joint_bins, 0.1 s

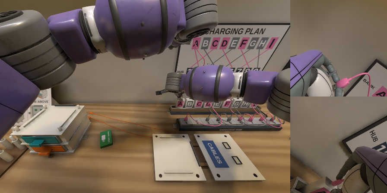R joints 131 28 -110 81 42 -78 71, 700 -208 116, 15 -45 -88, 95 -19 26, 10, tips 15 30 125, 15 65 125, 6 44 77, -10 40 69. L joints 142 3 -84 81 40 -83 152, 653 -140 398, 67 -61 -42, -67 -74 0, 4, tips 18 -33 106, 19 -59 107, 7 -45 63, -11 -43 56. Torso joints 340. Base. Head 0 33. Camera 200 0 440, 84 0 -54, 0 -100 0

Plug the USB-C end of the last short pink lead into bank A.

130 122 126 124 130 124 116 34 128 128 128 128 128 128 128 128 127 128 128 127 128 128 128 128 128 128 128 0 128 128 128 128 128 128 128 128 128 128 128 128 128 128 128 128 128 128
